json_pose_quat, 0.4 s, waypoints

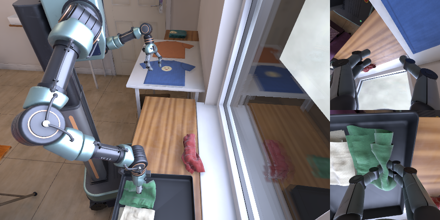R 179 -471 50, 1 9 -100, 29 95 9, 1, tips 0 -11 146, 12 7 148, -12 8 148. L 388 216 242, 14 -37 -92, 87 49 -7, 65, tips 0 42 145, 12 -40 146, -12 -40 146. Base. Camera 176 -884 846, 19 73 -66, 97 -24 1
{"right": {"position": [0.179, -0.471, 0.050], "rotation": [0.000, 0.148, 0.988, 0.044], "gripper": 0.001, "thumb": [0.000, -0.011, 0.146], "index": [0.012, 0.007, 0.148], "middle": [-0.012, 0.008, 0.148]}, "left": {"position": [0.388, 0.216, 0.242], "rotation": [0.155, 0.488, 0.849, -0.129], "gripper": 0.065, "thumb": [0.000, 0.042, 0.145], "index": [0.012, -0.040, 0.146], "middle": [-0.012, -0.040, 0.146]}, "base": [0.000, 0.000, 0.000]}

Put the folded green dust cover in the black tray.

{"right": {"position": [0.179, -0.472, 0.044], "gripper": 0.041, "thumb": [0.000, -0.032, 0.146], "index": [0.012, 0.030, 0.146], "middle": [-0.012, 0.031, 0.147]}}
